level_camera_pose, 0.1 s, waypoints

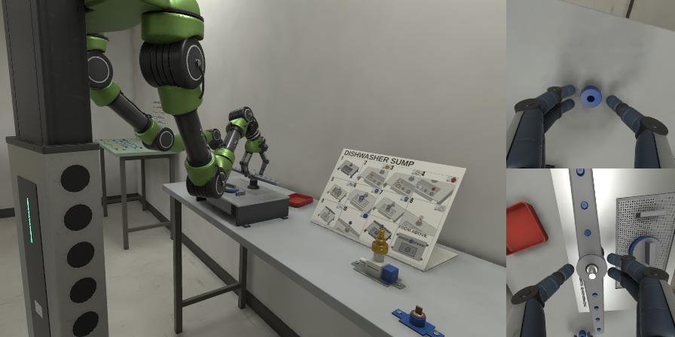R 15 272 1282, 0 100 0, -83 0 -56, 48, tips 0 -33 145, 12 32 147, -12 32 147. L -154 385 1660, 0 100 0, 75 0 66, 45, tips 0 32 146, 12 -30 147, -12 -31 147. Base. Camera 413, 1 19 98, 100 -4 0
R504568571500600500417500444048t500500500i500500500m500500500 L462596665500600500575500566045t500500500i500500500m500500500 B500500500

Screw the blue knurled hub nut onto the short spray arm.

R504568570500600501417501444048t500499500 L462598665500600501575499566045i500501500
